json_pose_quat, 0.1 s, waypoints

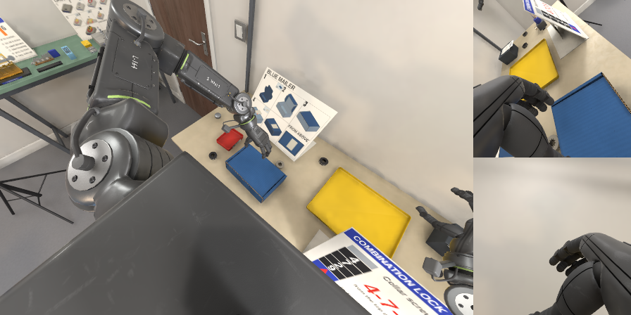R 498 -252 1220, 72 53 -45, 59 -15 79, 63, tips 12 2 104, 17 77 105, 3 77 105, -11 77 102, -23 78 91. L 402 215 1069, 0 1 -100, -9 100 1, 72, tips 12 3 104, 18 -82 105, 4 -82 105, -10 -82 102, -24 -82 89. Base. Head 42 60. Camera 102 46 1601, 37 33 -87, 67 -75 0
{"right": {"position": [0.498, -0.252, 1.220], "rotation": [0.118, 0.557, 0.642, 0.513], "gripper": 0.063, "thumb": [0.012, 0.002, 0.104], "index": [0.017, 0.077, 0.105], "middle": [0.003, 0.077, 0.105], "ring": [-0.011, 0.077, 0.102], "little": [-0.023, 0.078, 0.091]}, "left": {"position": [0.402, 0.215, 1.069], "rotation": [0.001, 0.045, -0.999, -0.004], "gripper": 0.072, "thumb": [0.012, 0.003, 0.104], "index": [0.018, -0.082, 0.105], "middle": [0.004, -0.082, 0.105], "ring": [-0.010, -0.082, 0.102], "little": [-0.024, -0.082, 0.089]}, "base": [0.000, 0.000, 0.000], "head": [0.730, 1.047]}

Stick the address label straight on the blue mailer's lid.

{"right": {"position": [0.498, -0.253, 1.219], "rotation": [0.119, 0.555, 0.643, 0.515], "thumb": [0.013, 0.002, 0.104], "index": [0.018, 0.076, 0.106], "middle": [0.003, 0.076, 0.105], "ring": [-0.011, 0.078, 0.102]}, "left": {"index": [0.018, -0.081, 0.106], "ring": [-0.010, -0.083, 0.102], "little": [-0.023, -0.081, 0.089]}, "base": [0.010, -0.057, 0.017], "head": [0.728, 1.047]}
